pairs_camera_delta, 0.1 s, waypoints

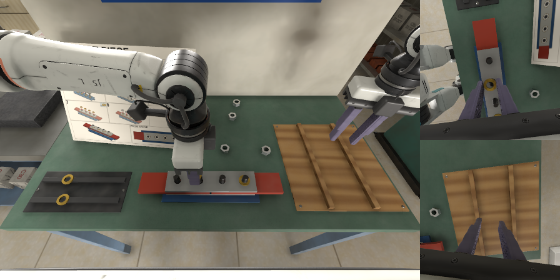R 365 -8 496, 0 61 79, 96 21 -16, 40. L -36 81 444, -1 61 79, 0 -79 61, 29. Base. Head 0 53. Camera 1304, 0 -61 -80

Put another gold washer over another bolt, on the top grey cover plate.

R: position x=+0 y=+0 z=+1 rotation rx=-0.1 ry=+0.0 rz=+0.2 | L: position x=+51 y=+0 z=+5 rotation rx=+0.3 ry=+0.5 rz=-0.2 grip=-29 | base forward=+0 left=+0 turn_left=+0.0 | head pan=+0.2 tilt=+0.0
